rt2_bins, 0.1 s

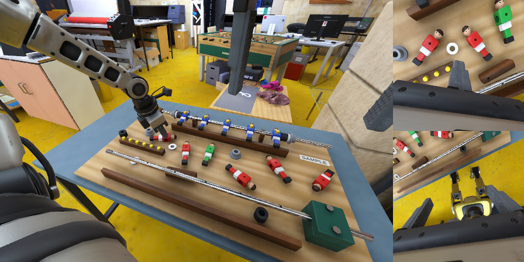R 277 37 417, 0 0 -100, 0 -100 0, 110. L 409 375 119, 27 -12 -96, -41 -91 0, 0. Base. Head 33 39. Camera 112 46 481, 65 42 -63, 54 -84 0

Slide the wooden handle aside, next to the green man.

0 128 128 128 128 128 128 0 120 112 127 131 137 153 253 128 128 128 128 128
